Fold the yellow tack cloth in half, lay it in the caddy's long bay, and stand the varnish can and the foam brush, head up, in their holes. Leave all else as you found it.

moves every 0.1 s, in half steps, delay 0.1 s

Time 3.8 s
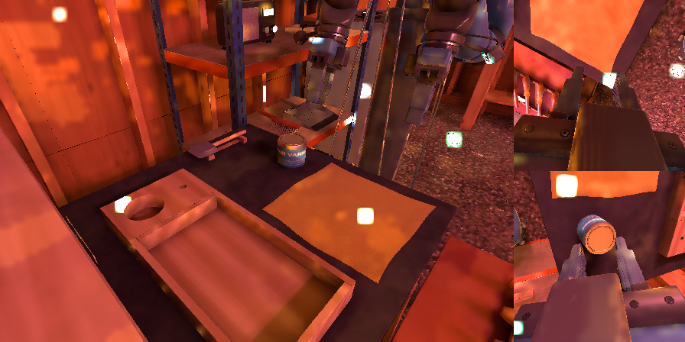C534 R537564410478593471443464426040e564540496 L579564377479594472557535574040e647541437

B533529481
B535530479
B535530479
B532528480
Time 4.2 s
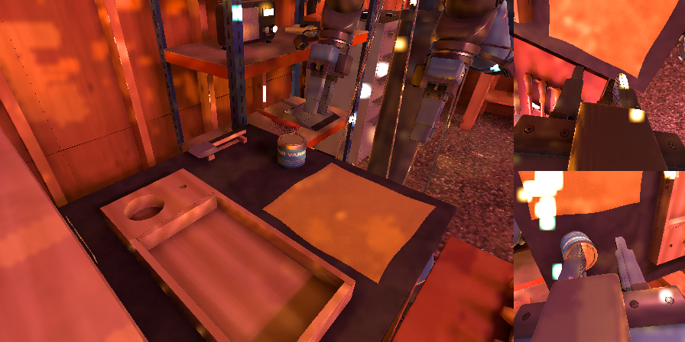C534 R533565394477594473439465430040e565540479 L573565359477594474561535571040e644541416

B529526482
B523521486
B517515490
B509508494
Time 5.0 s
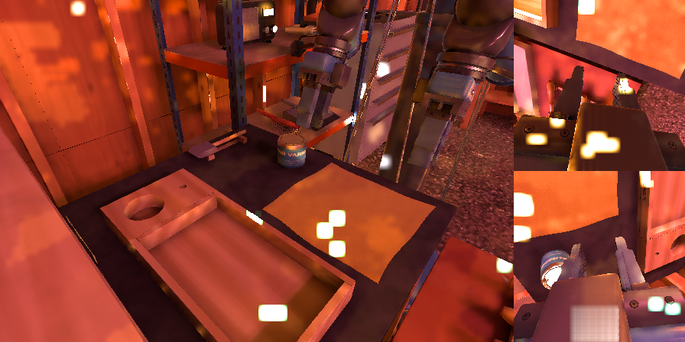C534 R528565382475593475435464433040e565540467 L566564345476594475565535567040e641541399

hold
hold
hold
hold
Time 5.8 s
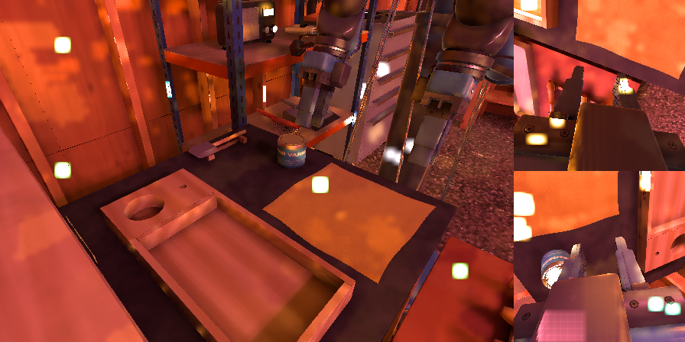C534 R528565382475593474435464433040e565542467 L566565344476594475565535567040e641542400

R500544500e500542500 L500544500e500542500
R500544500e500540500 L500544500e501540502
R500538500e500540500 L500538500e500540500
R500526500e500534497 L500524500e496534498
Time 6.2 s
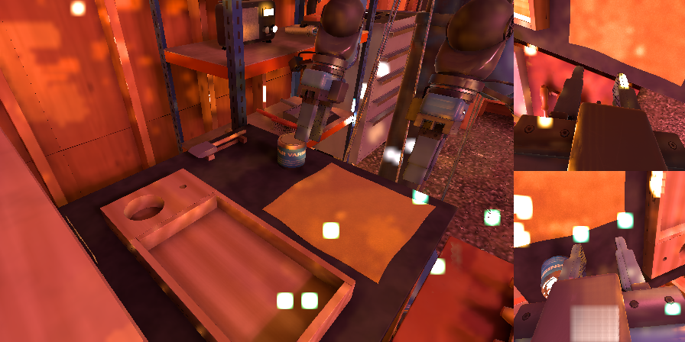C534 R528575382475594475435465433040e565551467 L566575344476594475565535567040e642552400

L500508500
hold
hold
hold
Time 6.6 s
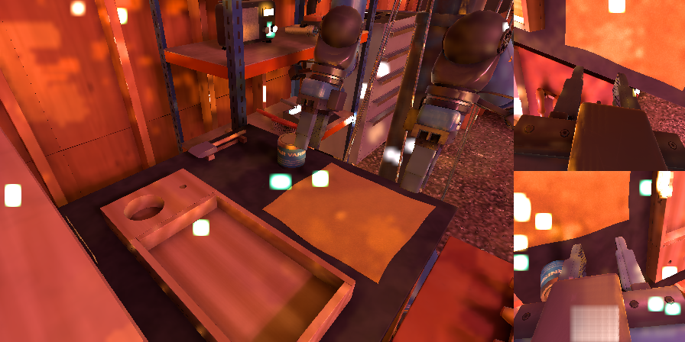C534 R528577382475593475435464433040e565553467 L566577344476594475565535567040e641554399

R501500502
R501502502 L500504500
R501510502503500497500 L501510502503500497500
R503522503507502492500 L501522502507502492500
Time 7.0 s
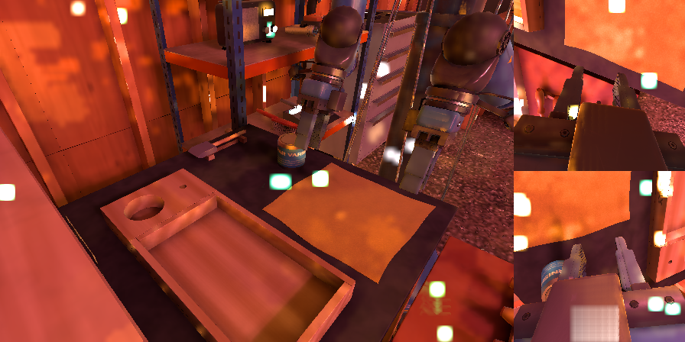C534 R528579382477594476434467433040e565553467 L566579345477595477566533568040e641554399

R504538505513502487500 L501538502513502487500
R505552506519502482500 L501552502517502483500
R508562507521502478500 L503562503521504478500
R508566507521504478500 L503566503521504478500
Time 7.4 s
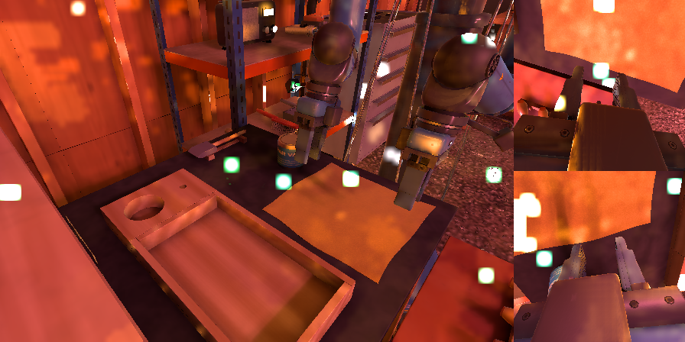C534 R529589383488599488430483431040e563552462 L566589345489599488570516569040e636553396

R506562508518504481500 L503564503519504482500
R505554506514502486500 L503556503514502486500
R504544505508500491500 L501542502508502491500
R501532502503500495500 L501530502
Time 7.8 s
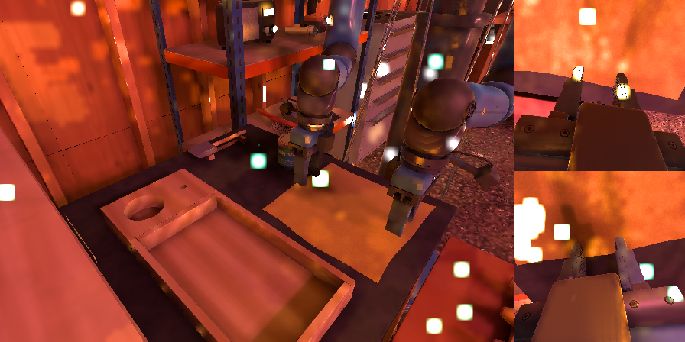C534 R530603384500600500427500431040e561551458 L567603345500600500573500569040e631552392

R501518502 L501518502
R502510499 L501510502500500500500
L500504500
R500500500
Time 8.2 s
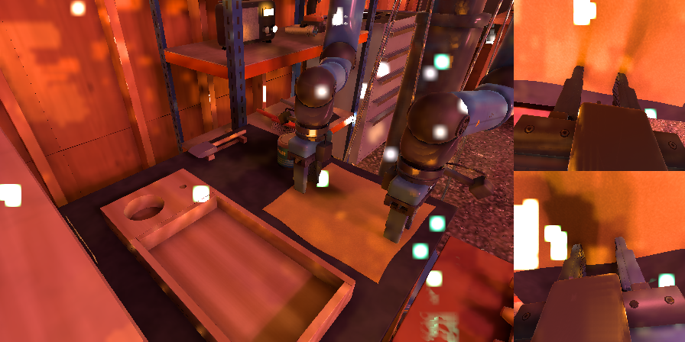C534 R530605384500600500427500431040e561551458 L567605345500600500573500568040e631552392

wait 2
L500500500
R500502500 L500504500
R500506500 L500506500
R500506500 L500508500
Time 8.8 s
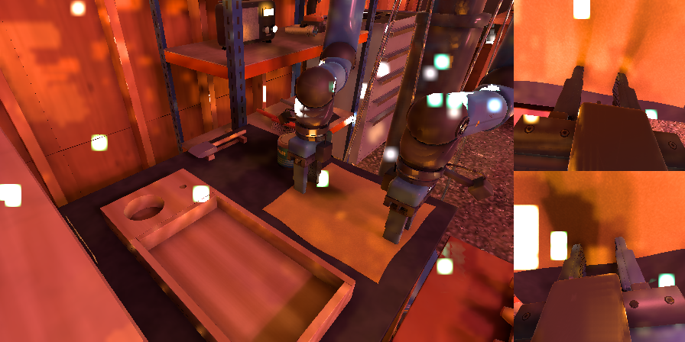C534 R530605384500600500427500431040e561551458 L567605345500600500573500569040e631552392

R500506500 L500510500
R500508500
L500508500
hold
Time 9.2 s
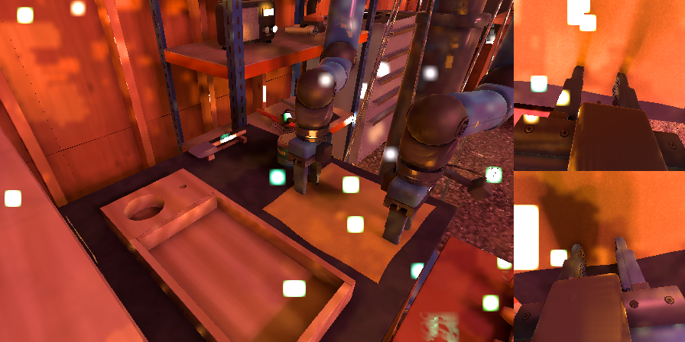C534 R530605384500600500427500431040e561551458 L567605345500600500573500569040e631552392

hold
R500508500500500500493 L500508500500500500493
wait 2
R500508500500500500504 L500508500501500502504
R500508500500500500493
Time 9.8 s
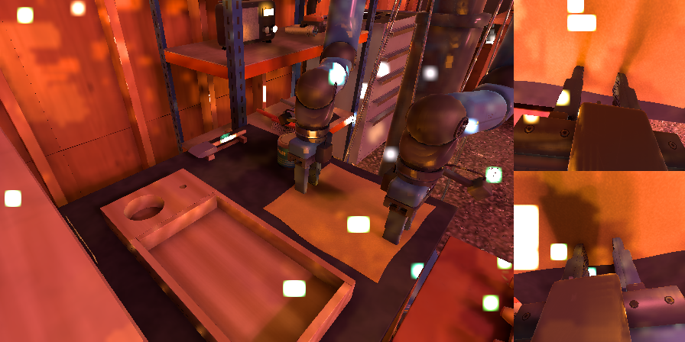C534 R530605384500600500427500431034e561551458 L567605346500600500573500569034e631552392

L500508500500500500493
hold
R500508500500500500504
L500508500500500500504
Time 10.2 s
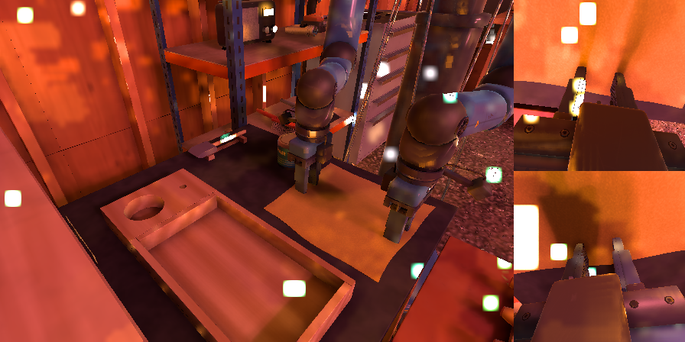C534 R530605384500600500427500431028e561551458 L567605346500600500573500569031e631552392

R500508500500500500493 L500508500500500500504
L499508498501500502504
hold
R500508500499500498504
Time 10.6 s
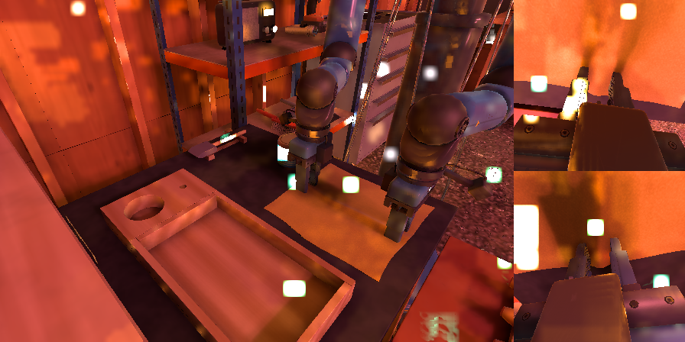C534 R530605385500600500427500431025e561551458 L567605346500600500573500569023e631552392

L500508500500500500504
R499508498500500500493
L499508498500500500504
hold
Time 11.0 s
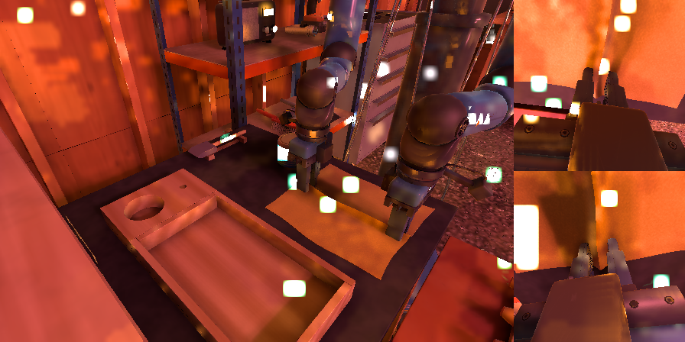C534 R530605384500600500427500431016e561551458 L567605346500600500573500569013e632552392

R499508498500500500493 L499508498500500500504
R499508498500500500494
R499508498500500500495 L499508498502500499504
hold
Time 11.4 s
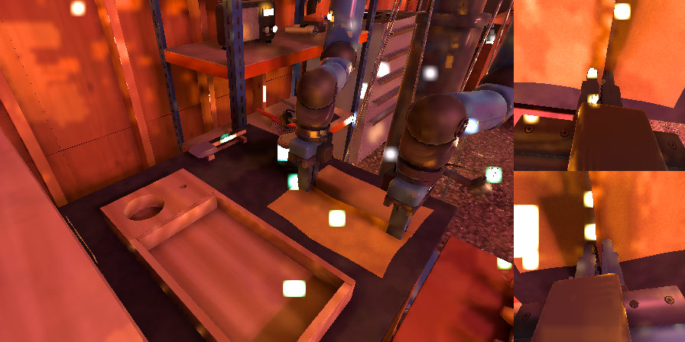C534 R530605384500600500427500431007e561551458 L567605346500600500573500569004e631552392

R498508501499500498497 L500508500501500502504
hold
L500508500500500500504
hold
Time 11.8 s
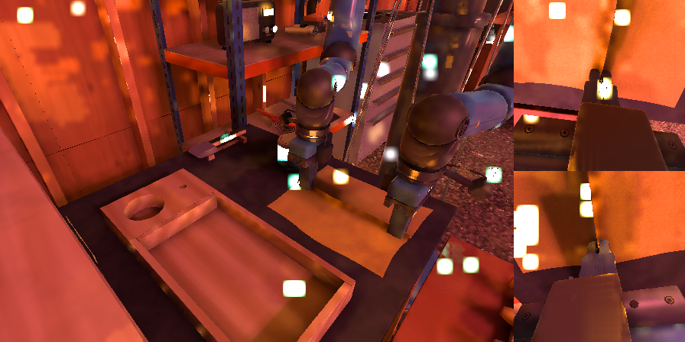C534 R531605384500600500427500431003e561551458 L567605345500600500573501569003e631552392

R497508500500500500497
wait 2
R497502500500500500504 L500502500
R497494500500500503500 L500494500
R497478500498500504500 L499478498498502504500
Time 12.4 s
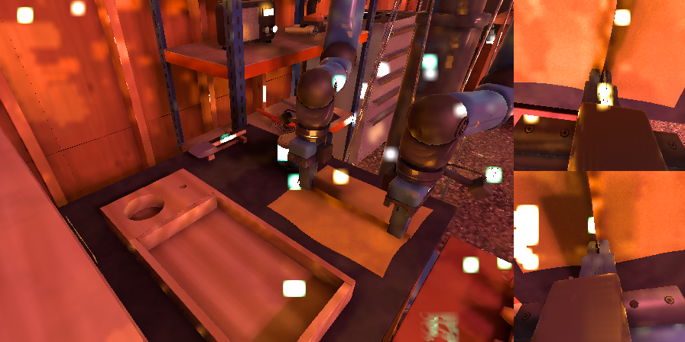C534 R530605384500600500427500431002e561551458 L567605346500600500573500569003e632552392

R497462497495500507500 L497462497495502507500
R495446494492500509500 L496446495492500509500
R491434492487502513500 L491436492487500513500
R484426487484502518500 L486426486483500517500
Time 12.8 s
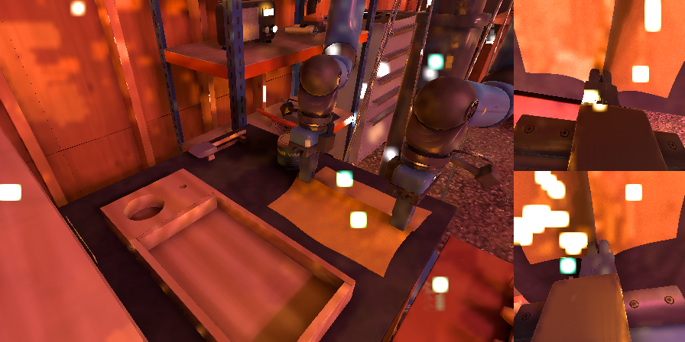C534 R529595383494600494428492432003e562551460 L566595344494600495573508568003e633553393

R481420482481500521500 L481420482482500519500
R479416481481500521500 L479416481481500521500
R478416479480500523500 L477416478479500522500
R471422477482500522500 L471422477479500522500
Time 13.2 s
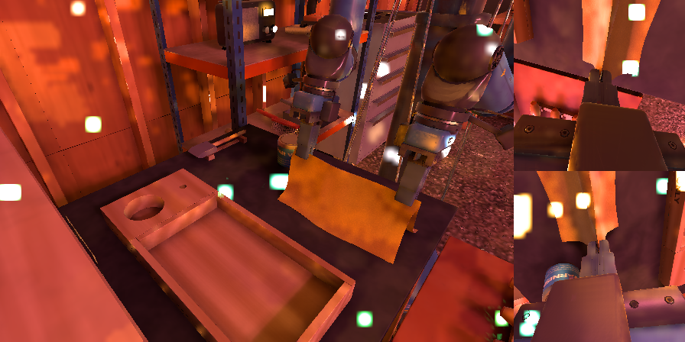C534 R525577379479596480430471435003e563552460 L562577341479596481570529565003e634553394

R463432473482500519500 L464432475482498519500
R449450469486500514500 L451450468487498516500
R434468463490498510500 L437468463490500510500
R422482457493498508500 L426482459492500506500
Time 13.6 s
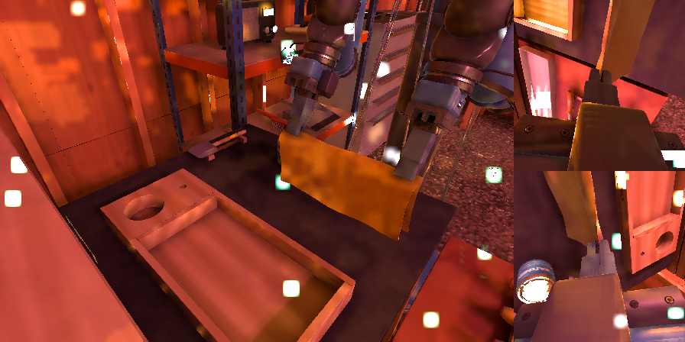C534 R516564373467589469435455439003e560550455 L552564334467589469565545561003e627551390

R417492454495500507500 L419492457495500504500
R415494455495500504500 L417496457495498504500
R415496455495498504500 L418496456497498505500
R420498454 L421498456497500505500
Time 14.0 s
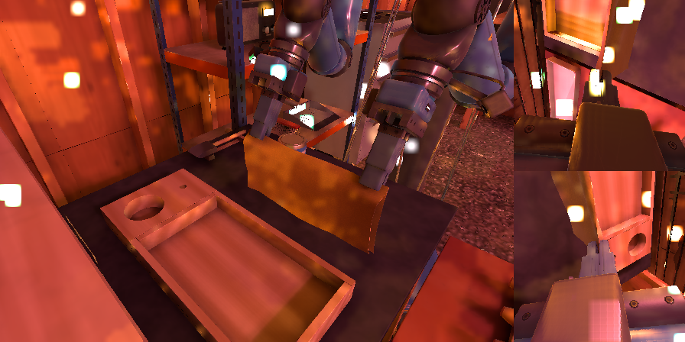C534 R497562363464587466437450440003e551545445 L534562325465587466563549560003e614546382

R426502452495500504500 L426500452495500504500
R431506450495500504500 L431504450495500504500
R436508449497500505500 L439510449497500505500
R442510447497500505500 L442512447497500505500
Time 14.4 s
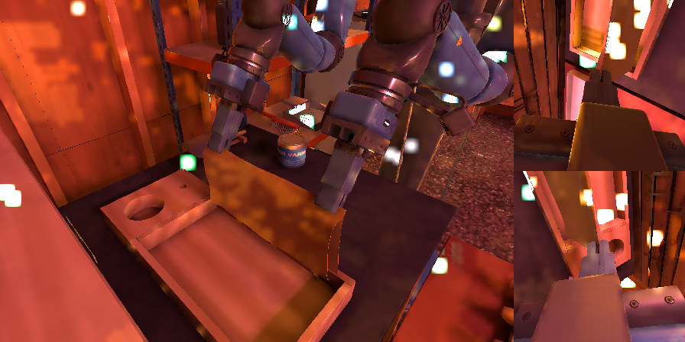C534 R481563352462585463439447441003e542538436 L518563314462585464562552559003e603539375

R446514446495500504500 L445514444
R446514446 L446514446497498503500
R446514446497500503500 L447514447495498504500
R451512452495500504500 L451512452495500504500
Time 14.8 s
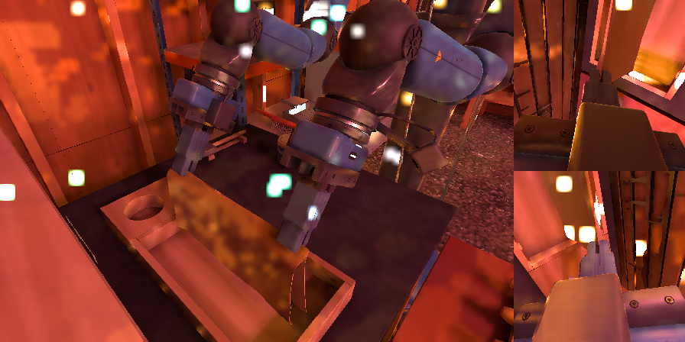C534 R468566340460583462440445442003e534529427 L505566302461584462560555558003e593529367

R460510460 L459510459
R472508471 L472508471498500504500
R483504483498500501500 L486504483
R495502494 L495502491
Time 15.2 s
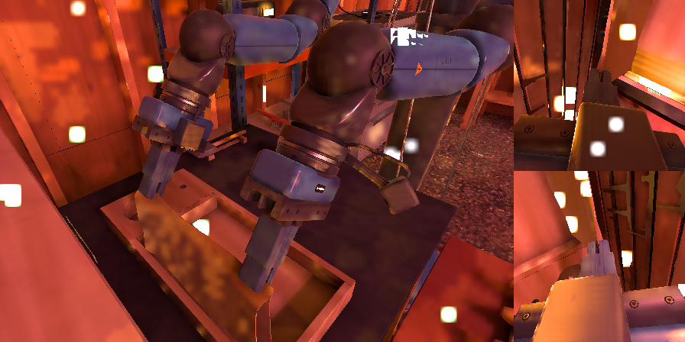C534 R459568331459582460441442443003e529520421 L497568293458582460559558557003e587522362

hold
hold
hold
R500500500
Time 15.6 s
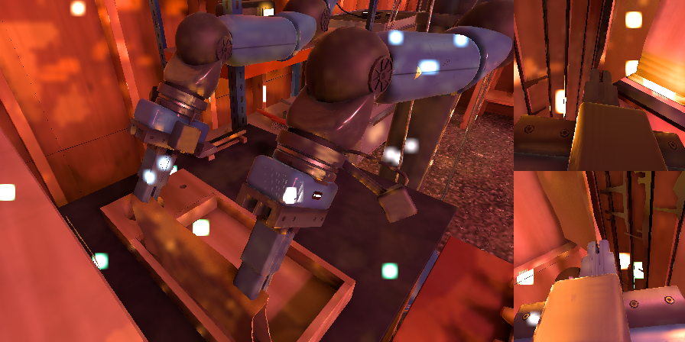C534 R459568331458582460441442443003e529520421 L497568293458582460559558557003e587521362

hold
R500500500 L501500502
R500506500 L501504502499500498500
R501512502 L501512502
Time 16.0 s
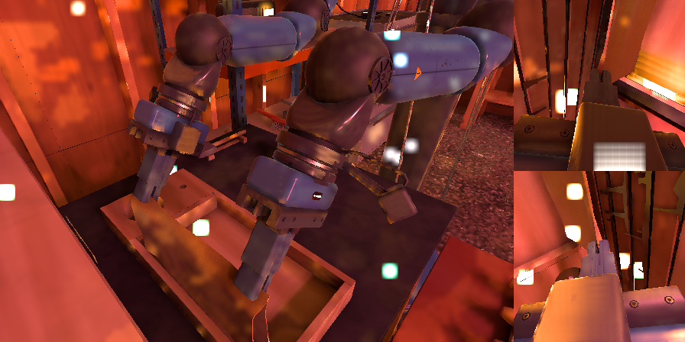C534 R459568331459582460441442443003e529520421 L497568293458582460559558557003e587521362

R507520505502500499500 L504520505502500499500
R512528511505500496500 L509526511505500496500
R521534519508500494500 L521532519507500492500
R530536527508498491500 L528536529508500491500
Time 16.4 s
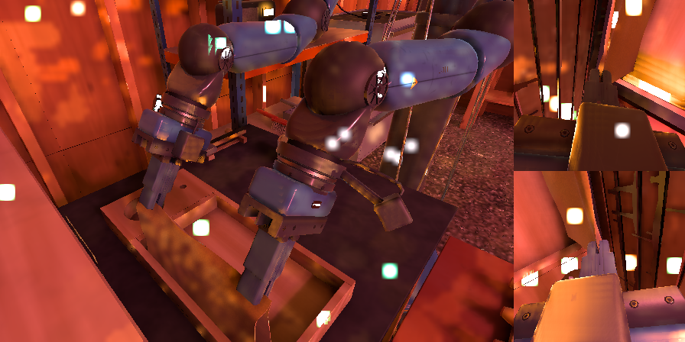C534 R462575334461584463440446441003e530522421 L499574295462584462561554559003e588523363

R535536534510498490500 L535538534510500490500
R537538537510500490500 L537538537510500490500
R536540535510502490500 L537542537510500490500
R535544534511500488500 L536546535511500488500
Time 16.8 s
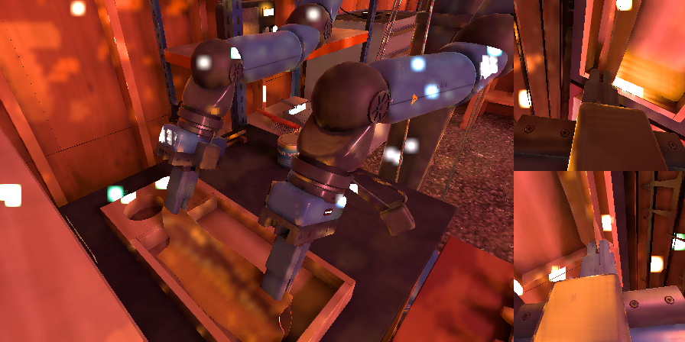C534 R470583341468589469436455438003e533527426 L507583303468590469564545562003e592528366

R533548532511500488500 L531546532511500488500
R531548529511500488500 L529546530511500488500
R527546527511500488500 L527544527510500490500
R523540522510500490500 L524542524510500490500
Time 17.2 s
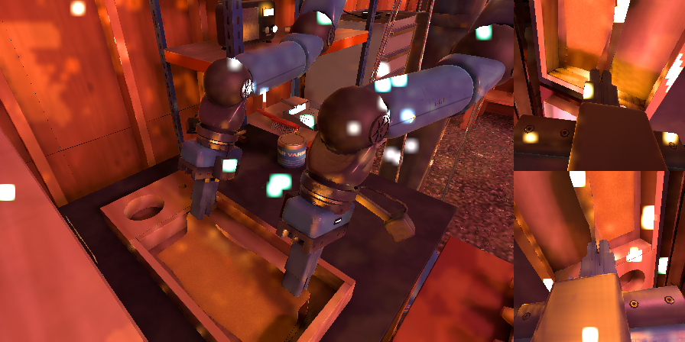C534 R476594348476594477433466434003e535530428 L514594310476594476568534565003e594531368

R519536518508500491500 L519538518510500490500
R516528513508500491500 L514528512508500491500
R510518510506500495500 L509518508506500495500
R505512506503500497500 L505512506503500497500
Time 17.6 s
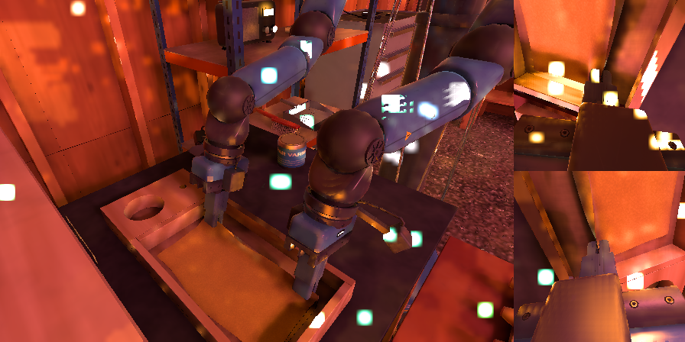C534 R480600351481596482431474433003e534529427 L517600313482597482569526567003e593530367

hold
hold
hold
hold
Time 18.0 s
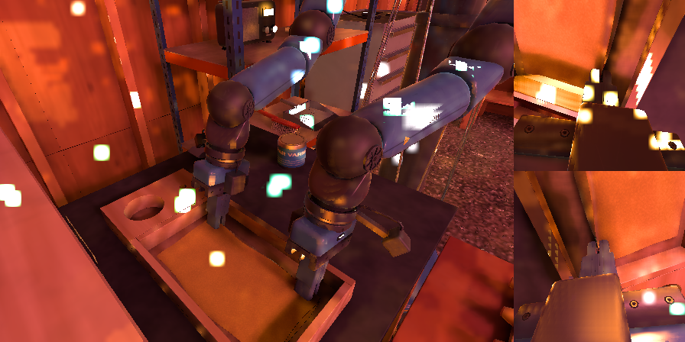C534 R480601351482597482431475432003e534529427 L517601313482597482570525567003e593530367

R500500500502500499516 L500498500500500500517
hold
R500498500500500500500
hold
L501500502
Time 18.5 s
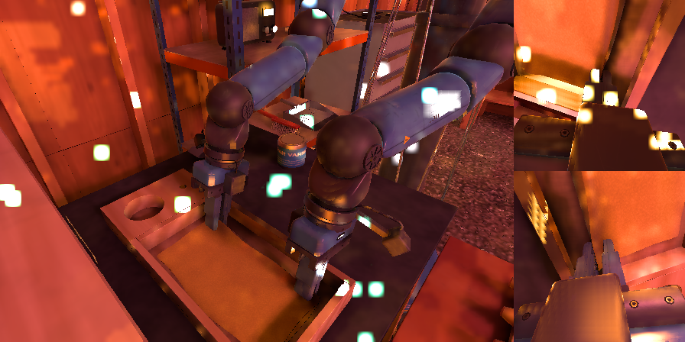C534 R480601351482597483431475432019e534528426 L517601313482597482570525567015e593530367

R501500502
R501498502 L500498500
R500490500 L500490500
R500478500 L500478500
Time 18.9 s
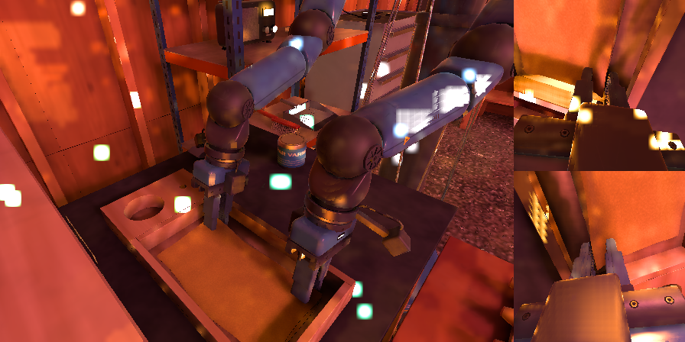C534 R480600351482597483431475432019e534529427 L517600313482597482570525567020e593530367

R501464502 L501464502
R505452506 L501452502501500502500
R511440517497502497500 L503446503505500503500
R519438531495506494500 L505444506508498507500
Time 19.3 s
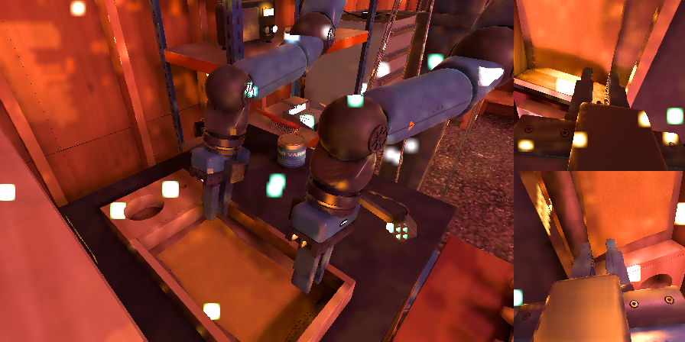C534 R481592352482597482430475433019e536532430 L517592314481597483569525567020e595531368

R530442547494510489500 L506448511509498511500
R539446561492512486500 L506456513511500514500
R546456573490514485500 L507460515515500516500
R552468581489516483500 L507460515518500519500
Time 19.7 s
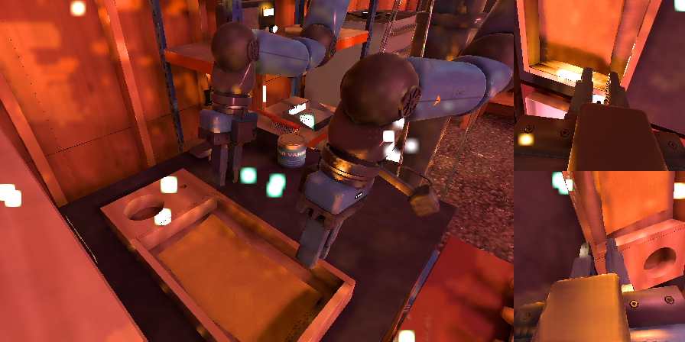C534 R488579364489597478424477440019e542541442 L518581316473596491567526570020e599534368

R555480584488516482500 L508460517518500519500
R556490586488516482500 L508460517516500520500
R557496587489516480500 L510462515516498520500
R557500587489516480500 L507462515517498517500
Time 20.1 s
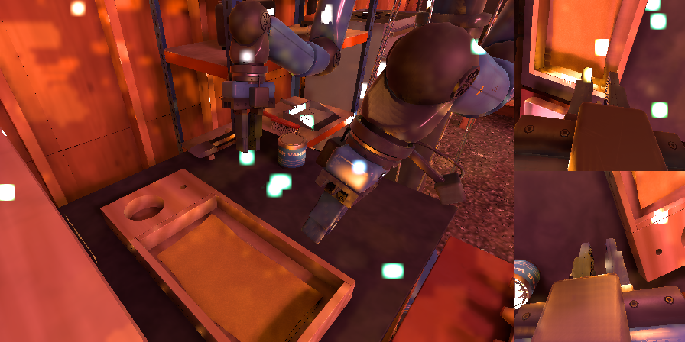C534 R500575382498595469414482452019e551550458 L520572319458591502562527574020e605538368

R557500587488516482500 L506464513514500514500
R557500587488518482500 L504470512511500514500
R553498585489516480500 L505480506509500511500
R551496580489514480500 L504488505507500505500
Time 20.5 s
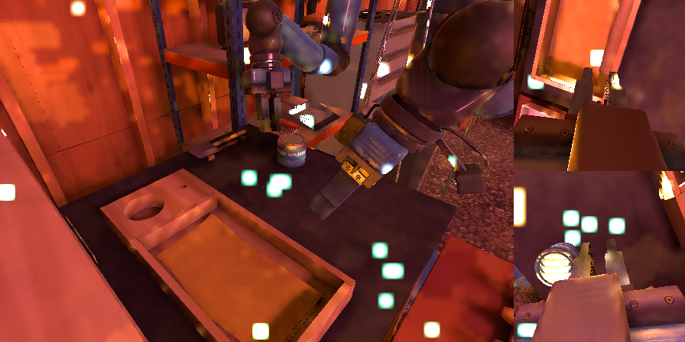C534 R512575402506592460407491464019e565554475 L522565322448585511559526577020e608539368

R546494570490514485500
R536496558493512488500
R524498540495508491500
R516498523498504494500
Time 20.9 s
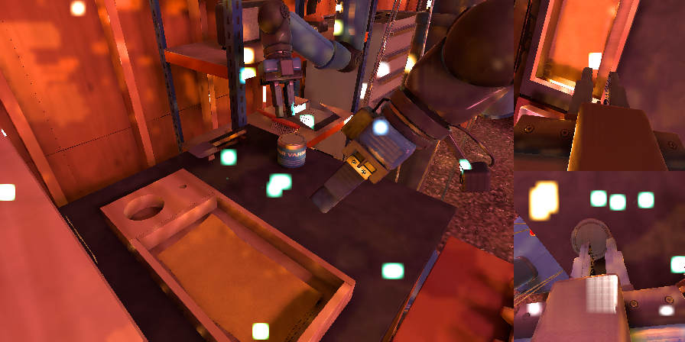C534 R521573416512588453404499474019e577553484 L522564323447584513558525577020e608539367

hold
R501500502499500498500
hold
hold
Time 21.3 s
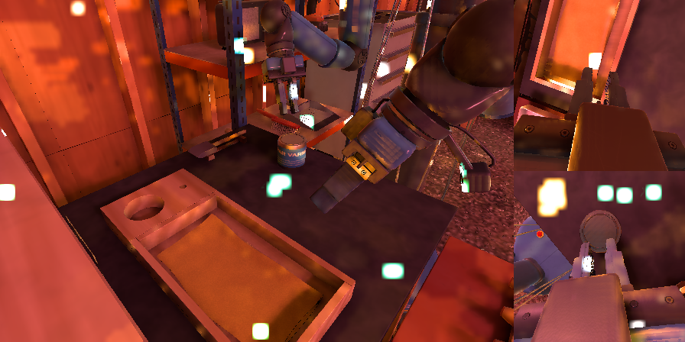C534 R523573418513587452403500475019e578553484 L522564323447584513558525577020e608539367

R500502500500500500540 L500498500500500500540
R500504500500500500540 L500498500500500500540
R500506497500500500540 L500500500500500500540
R502510493501500502540 L500500500500500500540
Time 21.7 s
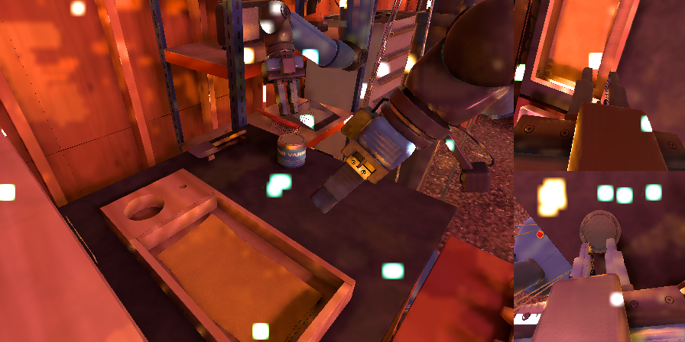C534 R523574418513587452403500475030e578553484 L522564323447584513558525577021e608539367

R502512493501500502540 L500500500500500500540
R502514493500502500540 L501500502498500501540
R502514493500502500536 L501500502498500501540
R504514492 L500498500500500500530
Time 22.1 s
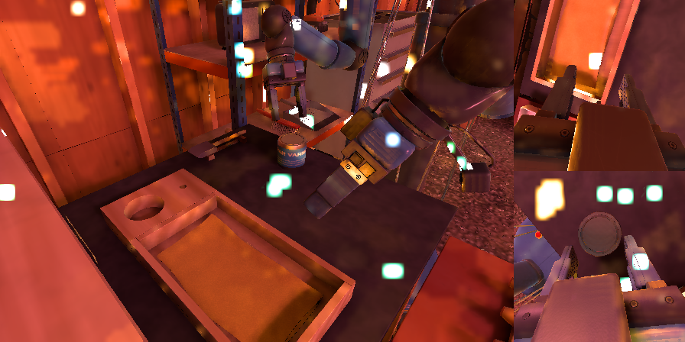C534 R523577416512587452403500475075e579553485 L522564323447584512558526577071e609539368

R502514490
R501516492 L500500500
R501522489
R503528488
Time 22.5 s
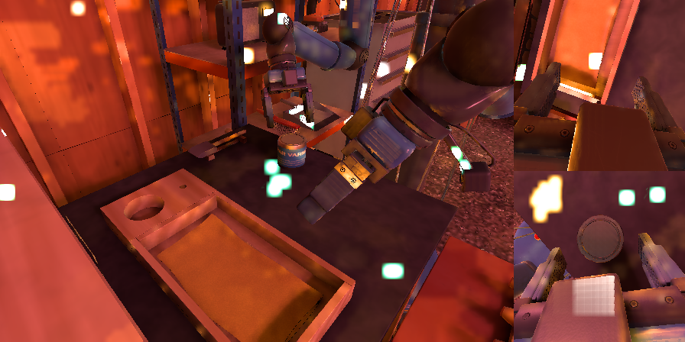C534 R524580414512587452403500476094e579553486 L522564323447584512558526577094e608539368

R504538486
R504544486
R503542488
R502536490
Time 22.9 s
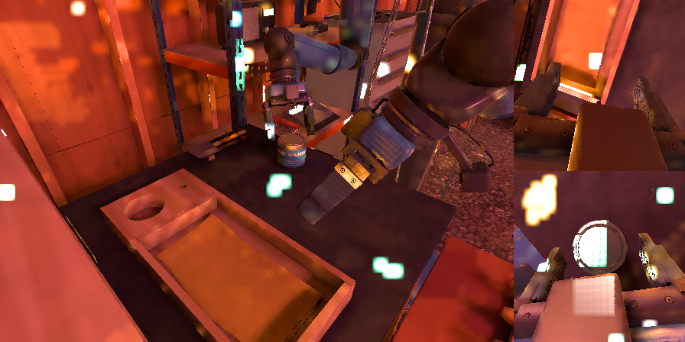C534 R525590411512587452403500475094e580553487 L522564323447584512558526577094e608539368

R502526493
R502516496
hold
hold
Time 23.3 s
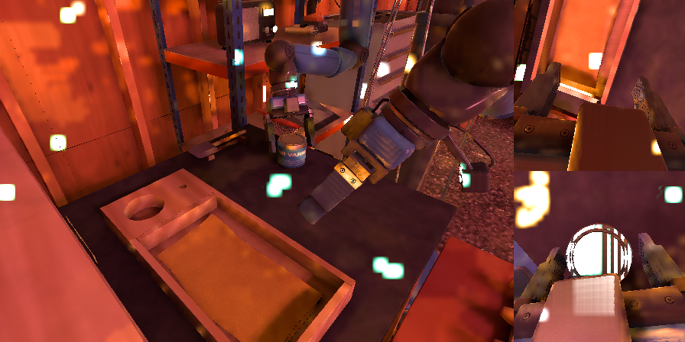C534 R525594409512587452403500475094e580553487 L522564323447584512558526577094e608539368

hold
R500500500500500500460
R500500500500500500460
R500500500500500500460
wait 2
